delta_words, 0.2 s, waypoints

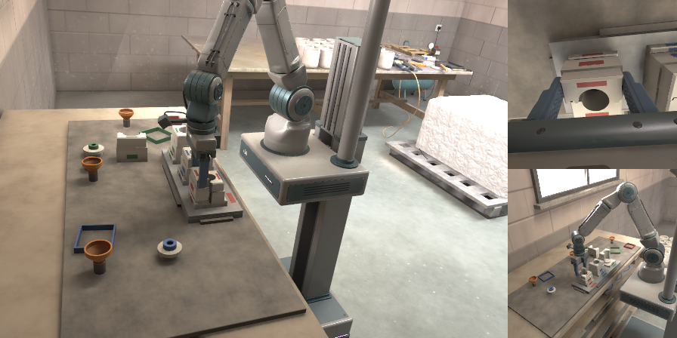R -85 503 930, 0 100 0, -34 0 94, 67. Base. Camera 614, 5 45 89, 99 -10 0

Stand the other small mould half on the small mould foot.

R right 5 down 4 away 4 close 11 B500500500
